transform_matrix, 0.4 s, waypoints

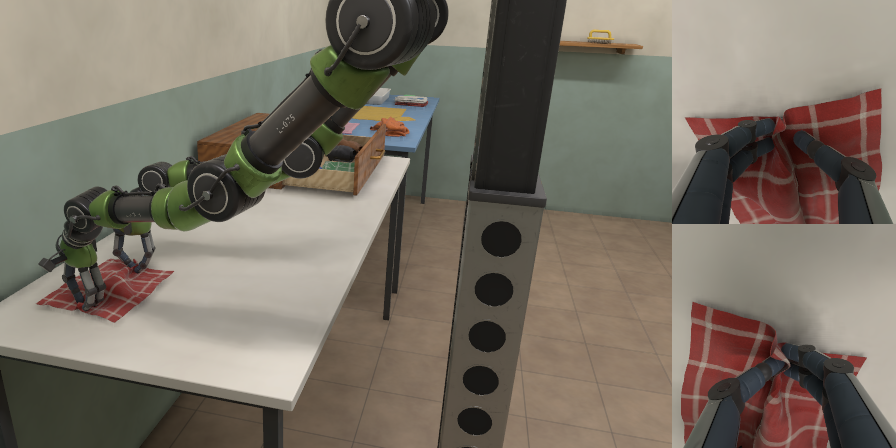R 711 -102 17, 1 0 -100, -95 -31 -1, 0, tips 0 -8 146, 12 6 147, -12 5 147. L 724 79 17, -1 1 -100, 94 -33 -1, 20, tips 0 19 145, 12 -19 146, -12 -17 146. Base. Camera -42 1012 642, 21 -91 -37, -97 -23 3
right matrix: 0.307 -0.952 0.006 0.711 -0.952 -0.307 0.000 -0.102 0.001 -0.005 -1.000 0.017; gripper: 0.000; thumb: 0.000 -0.008 0.146; index: 0.012 0.006 0.147; middle: -0.012 0.005 0.147
left matrix: 0.334 0.942 -0.012 0.724 0.942 -0.334 0.006 0.079 0.002 -0.014 -1.000 0.017; gripper: 0.020; thumb: 0.000 0.019 0.145; index: 0.012 -0.019 0.146; middle: -0.012 -0.017 0.146
base: 0.000 0.000 0.000

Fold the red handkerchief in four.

right matrix: 0.306 -0.952 0.001 0.710 -0.952 -0.306 0.001 -0.102 -0.001 -0.002 -1.000 0.013; thumb: 0.000 0.004 0.140; index: 0.012 -0.002 0.144; middle: -0.012 -0.003 0.144
left matrix: 0.334 0.942 -0.020 0.716 0.942 -0.334 0.009 0.079 0.001 -0.022 -1.000 0.013; gripper: 0.008; thumb: 0.000 0.014 0.145; index: 0.012 -0.012 0.146; middle: -0.012 -0.009 0.147
